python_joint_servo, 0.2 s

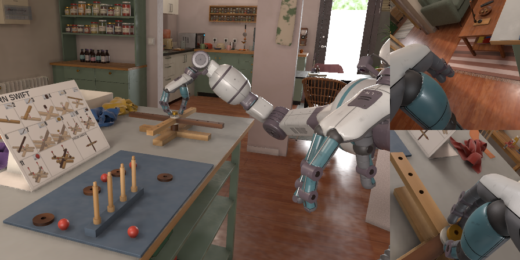R joints 6 66 76 85 71 -92 -17, 414 -917 963, -1 0 -100, 96 -27 0, 30, tips 22 33 152, 34 83 154, 9 85 154. L joints 145 54 -75 132 82 -97 77, 585 138 1089, 0 0 -100, -100 0 0, 119, tips 21 14 152, 30 -130 154, 6 -130 154. Torso joints 273. Base. Camera 1025 494 1331, -43 -86 -28, -90 44 3
right.servo_j([0.112, 1.149, 1.318, 1.479, 1.240, -1.609, -0.293])
right.gripper.move(0.030)
right.move_thumb(0.022, 0.033, 0.152)
right.move_index(0.034, 0.083, 0.154)
right.move_middle(0.009, 0.085, 0.154)
left.servo_j([2.527, 0.940, -1.301, 2.310, 1.433, -1.701, 1.336])
left.gripper.move(0.119)
left.move_thumb(0.021, 0.014, 0.152)
left.move_index(0.030, -0.130, 0.154)
left.move_middle(0.006, -0.130, 0.154)
torso.move(0.273)
base.move(0.000, 0.000, 0.000)

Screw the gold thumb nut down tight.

right.servo_j([0.149, 1.239, 1.268, 1.256, 1.507, -1.720, -0.791])
right.gripper.move(0.032)
right.move_thumb(0.022, 0.032, 0.152)
right.move_index(0.034, 0.084, 0.154)
right.move_middle(0.009, 0.084, 0.154)
